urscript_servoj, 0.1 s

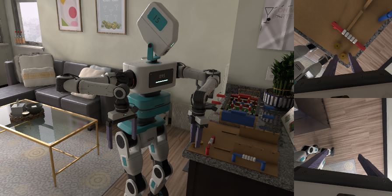R joints 51 99 -47 133 -83 89 -144, 287 -389 78, 0 0 -100, 0 -100 0, 128. L joints 93 0 -98 72 -84 84 138, 475 -54 34, 0 0 -100, 92 -39 0, 44. Torso joints 384. Base. Camera 1098 -936 655, -71 62 -34, 65 76 2
servoj([0.8862, 1.7249, -0.8248, 2.3174, -1.4540, 1.5540, -2.5124]) # right
rq_move(0) # right
servoj([1.6307, 0.0033, -1.7077, 1.2505, -1.4675, 1.4594, 2.4098]) # left
rq_move(167) # left
set_torso([0.384])
set_base([0.000, 0.000, 0.0000])

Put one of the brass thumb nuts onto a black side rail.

servoj([0.8880, 1.7246, -0.8220, 2.3170, -1.4511, 1.5577, -2.5126]) # right
servoj([1.6216, 0.0001, -1.7372, 1.2487, -1.4663, 1.4279, 2.4169]) # left
set_torso([0.382])
set_base([0.000, 0.000, -0.0004])
